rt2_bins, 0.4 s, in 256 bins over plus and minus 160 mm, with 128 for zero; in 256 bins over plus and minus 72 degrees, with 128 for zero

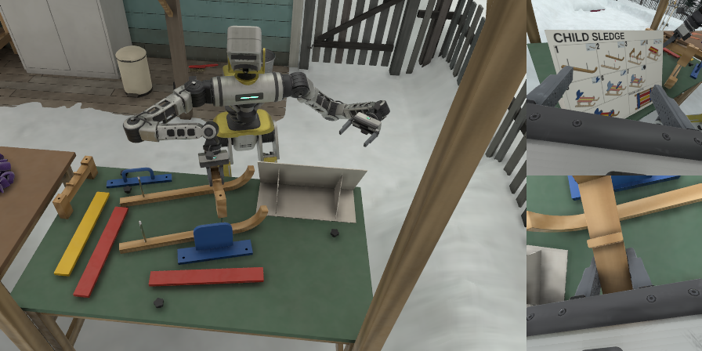R 401 -178 178, 45 2 -90, 5 -100 1, 34. L 317 404 264, 59 -78 -19, -80 -60 -3, 110. Base. Camera 1550 -228 1318, -70 15 -69, 18 98 2

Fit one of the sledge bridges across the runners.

0 128 128 76 129 128 128 254 128 128 128 128 128 128 0 128 128 128
